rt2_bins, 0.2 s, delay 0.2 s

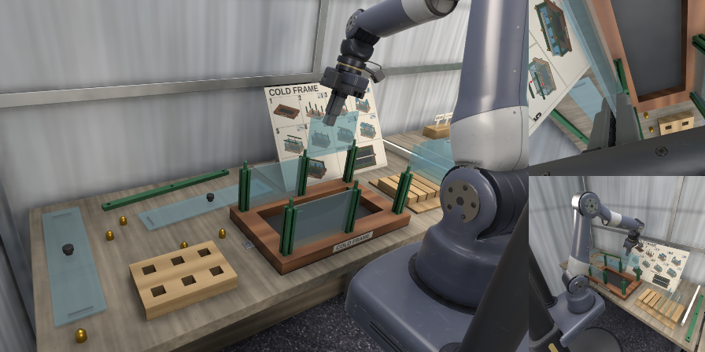R 478 -33 229, 0 30 -95, -100 1 0, 3. Base. Camera -154 569 504, 74 -49 -46, -53 -85 6

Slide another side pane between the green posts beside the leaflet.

0 129 127 102 128 128 128 254 128 128 128
